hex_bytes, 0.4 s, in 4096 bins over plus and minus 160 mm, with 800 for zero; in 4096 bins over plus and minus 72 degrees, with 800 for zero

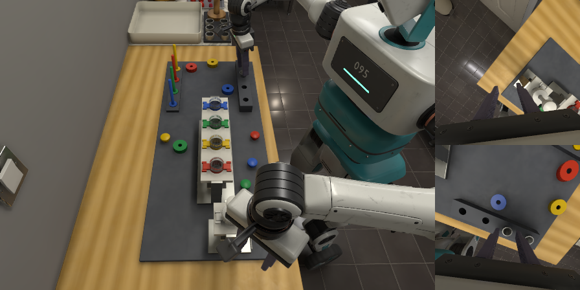R 115 696 927, 14 99 4, -28 0 96, 46. L 85 582 176, 0 100 0, -76 0 65, 50. Base. Camera 777, 1 79 61, 100 -2 0

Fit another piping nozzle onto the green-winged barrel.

816800897800800800A4D8008008008008008009BE800800800
